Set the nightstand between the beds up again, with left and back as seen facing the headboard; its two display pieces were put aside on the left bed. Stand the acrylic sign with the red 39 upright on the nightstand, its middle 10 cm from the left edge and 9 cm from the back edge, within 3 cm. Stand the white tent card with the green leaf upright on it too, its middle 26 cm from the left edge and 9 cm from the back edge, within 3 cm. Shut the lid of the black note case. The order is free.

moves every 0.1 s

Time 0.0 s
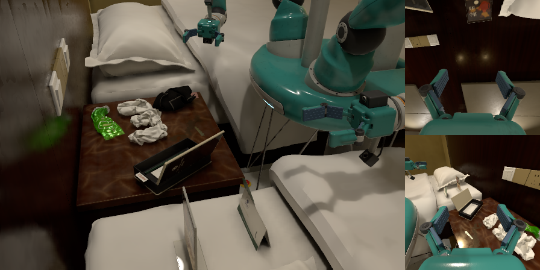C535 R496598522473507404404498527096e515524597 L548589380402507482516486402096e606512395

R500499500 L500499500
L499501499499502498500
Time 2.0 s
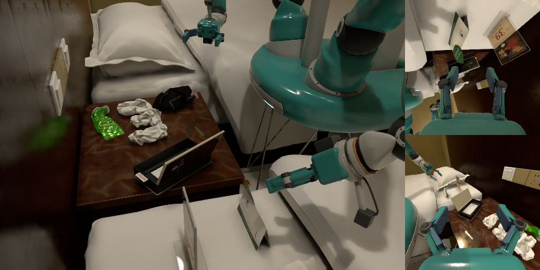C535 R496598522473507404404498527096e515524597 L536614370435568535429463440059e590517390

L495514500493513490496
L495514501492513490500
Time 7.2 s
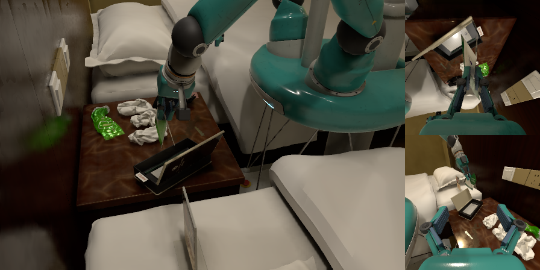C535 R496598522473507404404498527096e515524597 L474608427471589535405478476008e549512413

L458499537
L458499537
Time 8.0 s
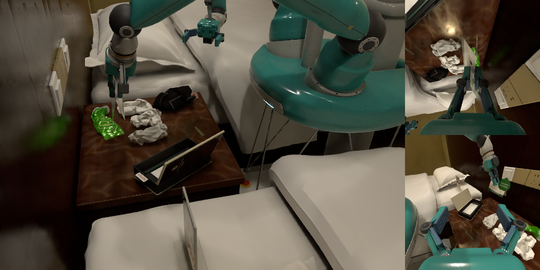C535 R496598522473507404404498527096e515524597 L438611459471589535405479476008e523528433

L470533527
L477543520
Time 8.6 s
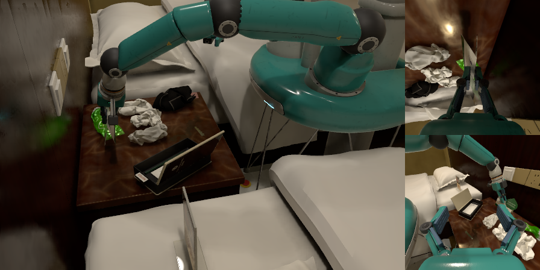C535 R496598522473507404404498527096e515524597 L428638469471589535405478476008e511557444

L497534502
L499525500
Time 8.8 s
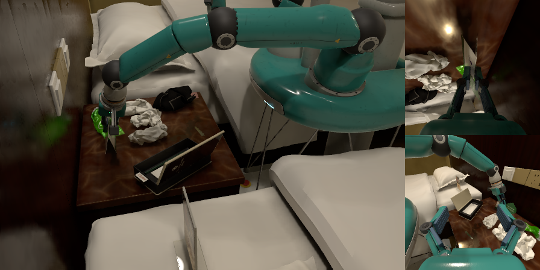C535 R496598522473507404404498527096e515524597 L427646469471589535405478477008e510564445

L500513499
hold
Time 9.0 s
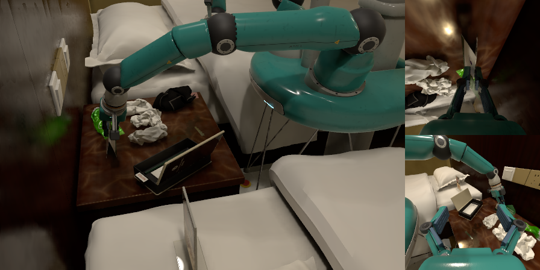C535 R496598522473507404404498527096e515524597 L427649469470589535405478476008e510567445

hold
hold
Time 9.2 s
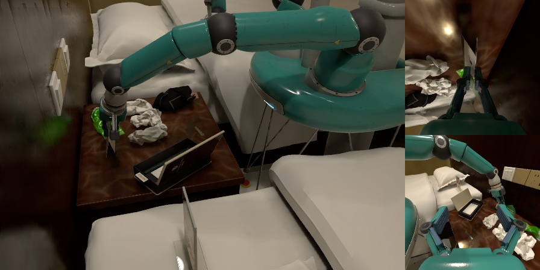C535 R496598522473507404404498527096e515524597 L427649469470589535405478476008e510567445

hold
L501501500
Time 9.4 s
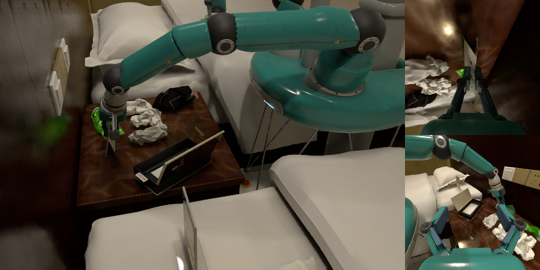C535 R496598522473507404404498527096e515524597 L427649469470589535405478476008e510567445

L501503500
L500504500
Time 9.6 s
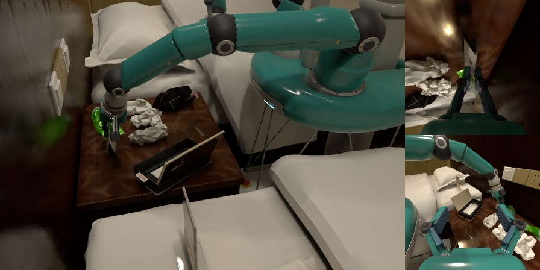C535 R496598522473507404404498527096e515524597 L427650469470589535405478476008e510568445

L500504500
L500506501
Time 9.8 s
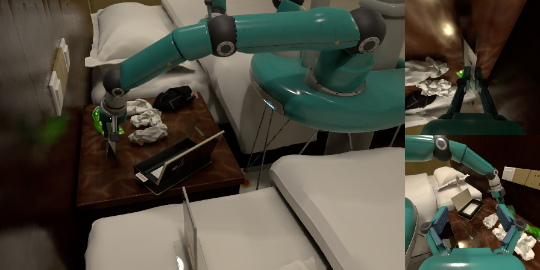C535 R496598522473507404404498527096e515524597 L427650469470589535405478476008e510568445

L500499500
hold
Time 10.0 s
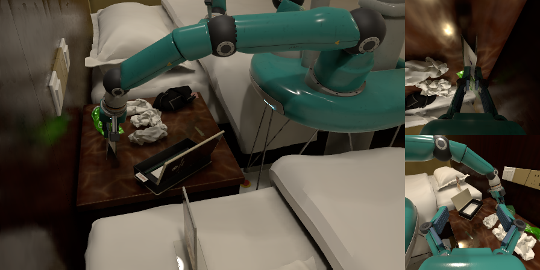C535 R496598522473507404404498527096e515524597 L427650469470589535405478476008e510568445

hold
L502499501
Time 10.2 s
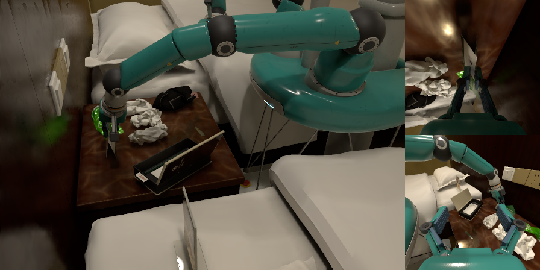C535 R496598522473507404404498527096e515524597 L427650469470589535405477476008e510568445

hold
hold
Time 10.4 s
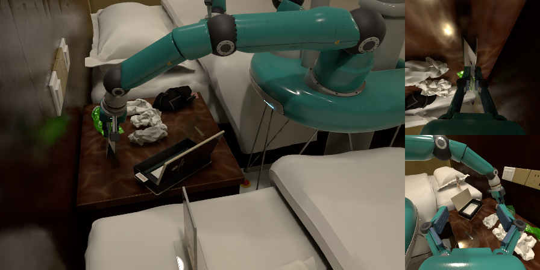C535 R496598522473507404404498527096e515524597 L427650469470589535406477476008e510568445

L501499501500500500526
hold
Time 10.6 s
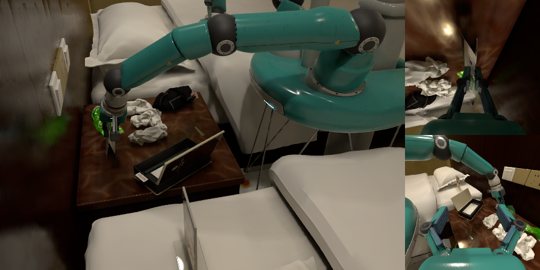C535 R496598522473507404404498527096e515524597 L427650469470589535406477476008e510568445

hold
hold
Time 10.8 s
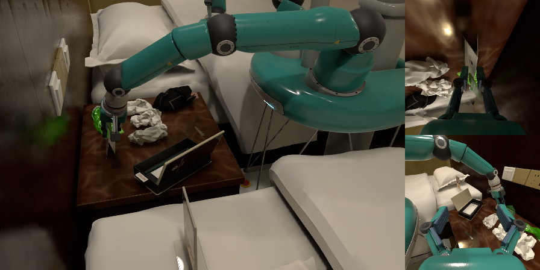C535 R496598522473507404404498527096e515524597 L427651469470589535405477476024e510568445

hold
hold
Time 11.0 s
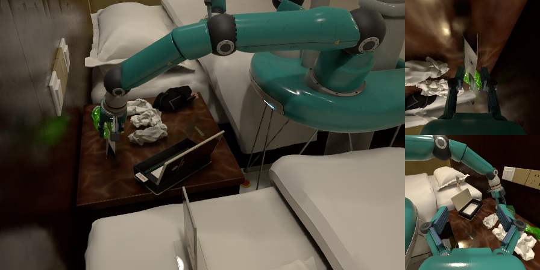C535 R496598522473507404404498527096e515524597 L427651469470589535405477476034e510568445

hold
hold
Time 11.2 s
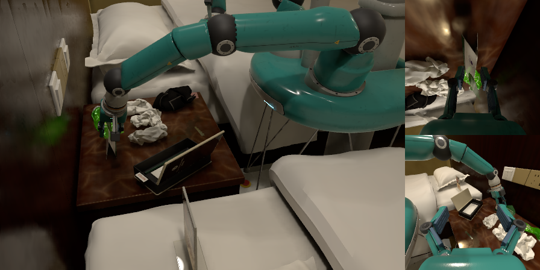C535 R496598522473507404404498527096e515524597 L427650469470589535405477476034e510568445

L504486495500500500505
L509472489500500500514
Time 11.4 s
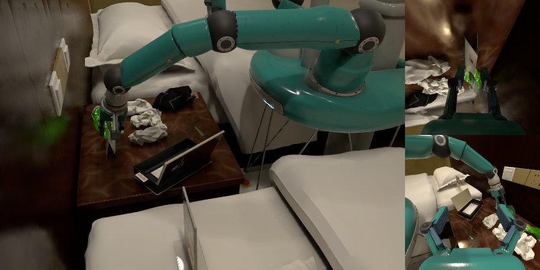C535 R496598522473507404404498527096e515524597 L428647468470589535406477476034e510565444

L514460482
L519457478499500500515
